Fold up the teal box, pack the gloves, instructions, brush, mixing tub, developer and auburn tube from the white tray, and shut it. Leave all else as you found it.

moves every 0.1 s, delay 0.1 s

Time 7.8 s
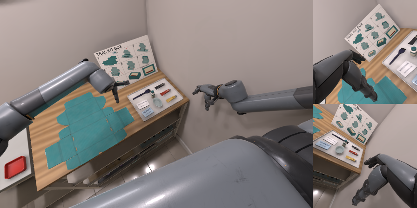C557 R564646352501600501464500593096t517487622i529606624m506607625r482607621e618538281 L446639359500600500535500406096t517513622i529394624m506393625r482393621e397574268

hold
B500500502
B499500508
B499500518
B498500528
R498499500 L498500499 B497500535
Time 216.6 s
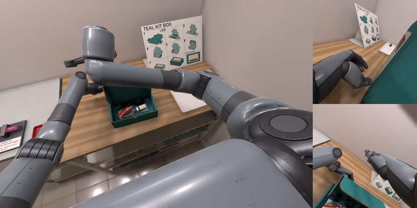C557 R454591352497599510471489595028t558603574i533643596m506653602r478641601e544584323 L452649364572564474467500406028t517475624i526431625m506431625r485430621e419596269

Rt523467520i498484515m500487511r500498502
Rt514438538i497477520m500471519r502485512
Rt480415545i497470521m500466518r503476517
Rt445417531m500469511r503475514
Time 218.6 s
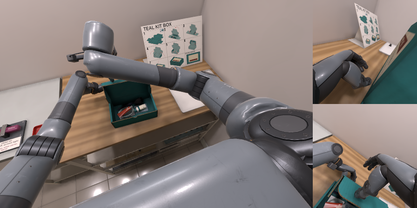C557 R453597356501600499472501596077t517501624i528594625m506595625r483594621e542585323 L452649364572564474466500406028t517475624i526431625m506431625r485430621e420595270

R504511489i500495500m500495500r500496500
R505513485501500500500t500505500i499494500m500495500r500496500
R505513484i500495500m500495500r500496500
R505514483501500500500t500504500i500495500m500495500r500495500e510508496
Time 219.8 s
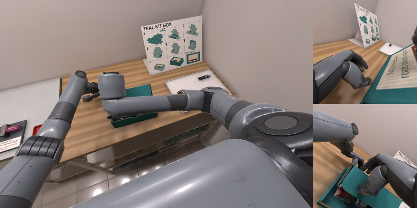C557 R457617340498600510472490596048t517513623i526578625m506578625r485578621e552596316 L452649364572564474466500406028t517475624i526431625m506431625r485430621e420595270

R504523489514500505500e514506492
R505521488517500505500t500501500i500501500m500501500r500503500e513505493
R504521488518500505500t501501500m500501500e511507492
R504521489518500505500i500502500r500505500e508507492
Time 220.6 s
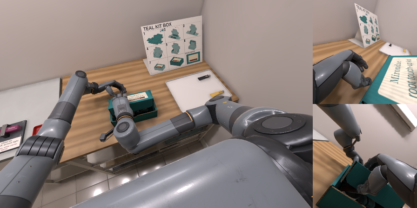C557 R460632332486585550476448582048t517514624i526579625m506579625r485578621e560602309 L452649364572564474466500406028t517475624i526431625m506431625r485430621e420595270

Rt500508499i500496499m500497499
R500501501
Rr500499499
Ri500497500r500498499
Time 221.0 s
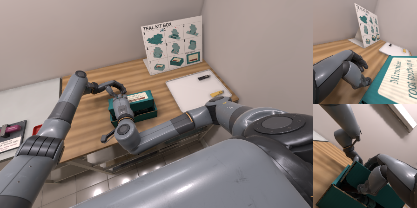C557 R460632332485584551476447581046t517516623i526578624m506578624r485576621e560602308 L452649364572564474466500406028t517475624i526431625m506431625r485430621e420595270

Rr500499500
R500501500t500504500i500498500m500499500r500499500
R501503499t500501500i500499500r500499500
R501505498t500499500m500499500r500499500
R501506497t500501500r500501500
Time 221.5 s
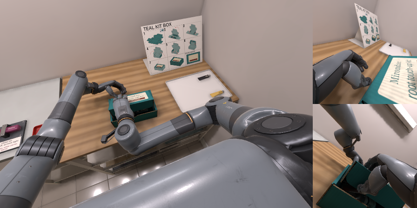C557 R460633332485584552476446581047t517515624i526579624m506579625r485576621e560602308 L452649364572564474466500406028t517475624i526431625m506431625r485430621e420595270

R501506497498501499500t500503500i500499500m500499500r500500499
R501505497496501499500t501510499i500497500m500498500r500499500
R501504497494500498500r500499500
R500504496493500498500i500496500
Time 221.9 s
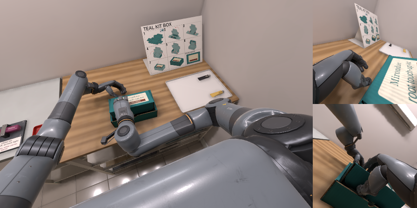C557 R460635330487586549477450583048t517515623i527580624m506580625r485577621e560603307 L452649364572564474466500406028t517475624i526431625m506431625r485430621e420595270

R500504496494500498500t500506500i500495500m500496499r500499500
R499503496494500498500t500504500i500497500m500497500
R497502495494500499500t500501500i500499500m500499500
R496502495495500499500t500500499i500501500r500501500e496500501
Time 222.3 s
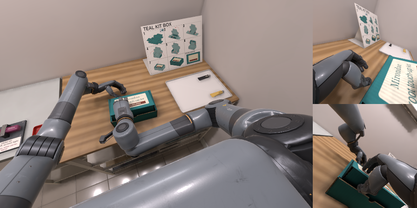C557 R460636328489591540475458587047t517516624i526579625m506581625r485577621e560604306 L452649364572564474466500406028t517475624i526431625m506431625r485430621e420595270

R497503496495500498500t500499500i500502500m500501500r500502500
R497504496495500498500i500500499m500499500
R497504497496500499500t500499500i500501500m500499500r500502500
R498504497496499499500t500495500i500505500m500503500r499506500
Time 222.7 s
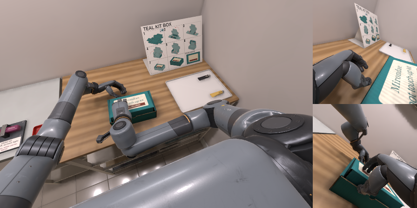C557 R459637327491594534475465590051t517515623i527581624m506583625r485578621e558604306 L452649364572564474466500406028t517475624i526431625m506431625r485430621e420595270

R499505497496499499500t500497500i500502500m500500499r500503500
R500505497497500499500t500493500i500505500m500505499r499507500
R500505497497500499500i500502500
R501505498497500499500i500502500
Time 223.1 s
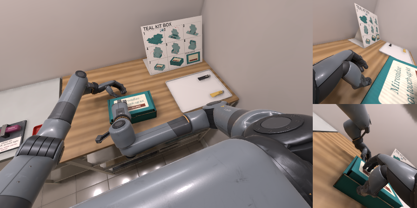C557 R459639325492595530474469592061t516510623i527586625m506588624r484584621e557605306 L452649364572564474466500406028t517475624i526431625m506431625r485430621e420595270

R501506498i500501500m500501500
R500506499499500500500
R500507499m500499500
R500506500m500498500
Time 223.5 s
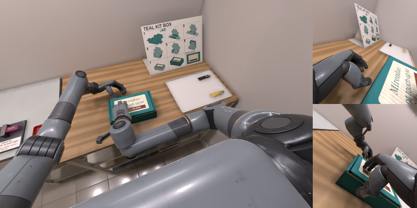C557 R459641324493596527474472592065t516507623i527587625m506590624r484587621e558605305 L452649364572564474466500406028t517475624i526431625m506431625r485430621e420595270

R500506500
R500507500i500499500m500497500
R500507499m500497501
R501508499m500496501
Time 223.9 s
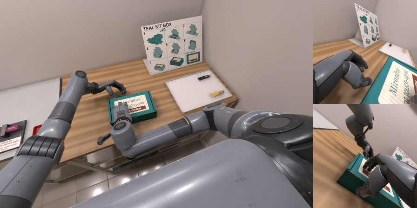C557 R459643324492596528474471592066t516507623i527588624m506590624r484587621e558606304 L452649364572564474466500406028t517475624i526431625m506431625r485430621e420595270

R500510500
R500500501499500500500m500494501
R500500501498500499500m500493501
hold
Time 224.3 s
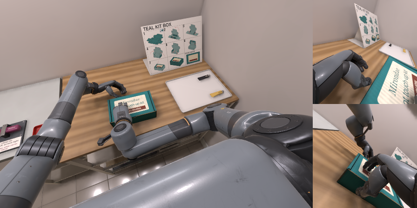C557 R459643324492595529474470592065t516507623i527587625m506589625r484587621e558606304 L452649364572564474466500406028t517475624i526431625m506431625r485430621e420595270

hold
Rm500496501
hold
R500499500498500500500t500499500i500501500m500496500r500501500 L497499501t500502500i500498500m500498500r500499500
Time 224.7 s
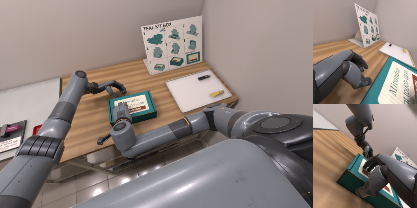C557 R459643324492595529474470592064t516507623i527587625m506588625r484587621e558606304 L452649364572564474466500406028t517475624i526431625m506431625r485430621e420595270

R500492500m500497500 L489497505
R501483501t500497500i500502500m500499500r500502500 L482494506t500504500i500497500m500497500r500497500
R502474503i500502500m500503500r500502500 L479490503t500504500i500497500m500497500r500497500
R505470504499499499500i500502500m500505499r500502500e502492508 L477488498m500497500r500497500
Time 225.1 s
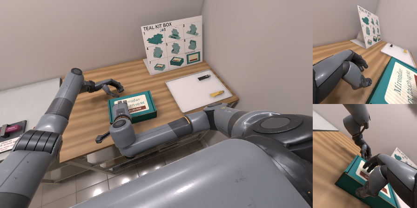C557 R460638324492596527474472592065t516505623i527588625m506586625r484588621e558606304 L447647366572564474466500406034t517478624i526428625m506428625r485428621e420592273

R511473506497498499500t501498500i500502500r500502500e509490509 L477486493t500504500i500496500m500496500r500496500
R519478508496498499500t501498500i500502500m500504500r500503500e519490507 L478485488
R528483511495498498500t500497500i500503500m500503500r500503500 L479485486t500505500i500495500m500495500r500495500
R535484514494497497500m500503500 L479484486t500503500i500498500m500498500r500498500
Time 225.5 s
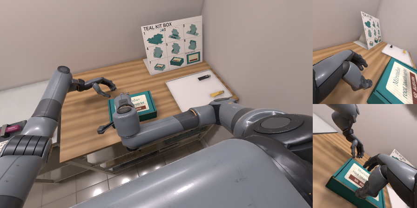C557 R466627327493597522471477593071t517503623i528591625m506591625r483591621e563602307 L437641362572564474466500406042t517482624i526424625m506424625r485424621e414591270

R540483515493496497500t500496500i500504500m500503500r500503500 L480484486t500505500i500495500m500495500r500495500
R543482516492495497500e547475499 L479484487t500503500i500498500m500498500r500498500
R543483516492495497500t500496500i500504500m500504500r500504500e547470497 L479485487t500506500i501495500m500494500r499494500
R541483516493496497500e543468494 L478485487t500502500i500498500m500498500r500498500
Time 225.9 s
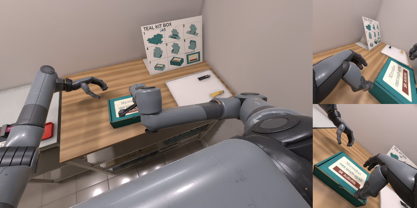C557 R484620333496599511464489593079t517499623i528595625m506594625r483594621e581594307 L427634357572564474466500406051t517487624i527420625m506420625r484420621e407593263

R535484514494496498500t500497500i500503500m500504500r500504500e531489482 L479485486t500506500i501494500m500494500r499494500
R529486512495497498500t500497500i500502500m500503500e512524466 L479485486t500502500i500497500m500498500r500498500
R523490509496498498500i500502500r500502500e497539464 L481486487t500506500i501494500m500495500r499494500
R518493507497499498500m500502500r500502500e491532472 L483488489t500503500i500497500r500497500
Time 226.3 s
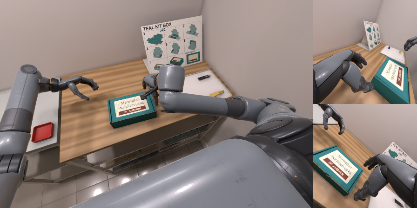C557 R498613338499600501458498591087t517495623i528598625m506599625r483598621e594591299 L418628351572564474466500406060t516492624i527415625m506415625r484415621e401593257

R514495506498499499500i500501500e491521481 L487491492t500504500i500496500m500496500r500496500
R510497505498499499500e494513488 L491494495
R506498503e496506495 L496497498
hold
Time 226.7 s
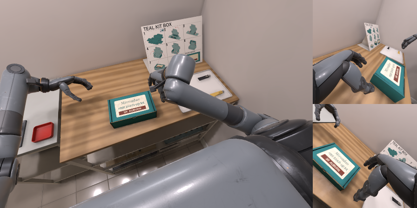C557 R504611340500600498456502590089t516494623i528600625m506600625r483600621e591602289 L413624348572564474466500406069t516496624i527410625m506411625r484411621e398592255

hold
hold
hold
hold
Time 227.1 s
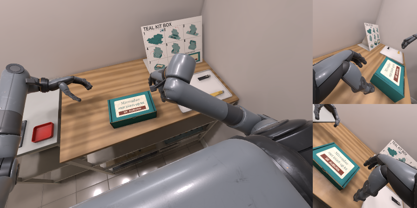C557 R504611340500600498456502590089t516494623i528600625m506600625r483600621e591602289 L413624348572564474466500406069t516496624i527410625m506410625r484410621e398592255

hold
hold
hold
hold
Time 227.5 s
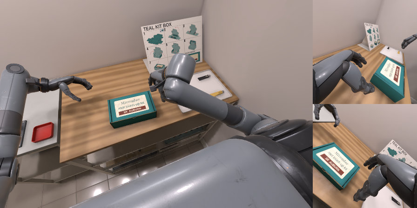C557 R504611340500600498456502590089t516494623i528600625m506600625r483600621e591602289 L413624348572564474466500406069t516496624i527410625m506410625r484410621e398592255

done
